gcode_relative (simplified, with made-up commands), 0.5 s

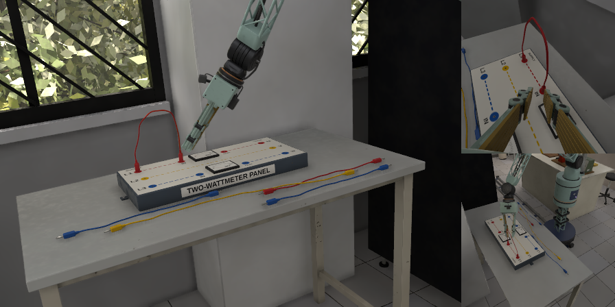R 406 -955 118, 53 -28 -80, -57 -82 -9, 30. Camera 895 408 521, -40 -87 -30, -89 44 -9

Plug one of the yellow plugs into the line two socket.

G91 G1 X23.0 Y40.8 Z15.2 A15.6 B-1.5 C-13.8 S29.6
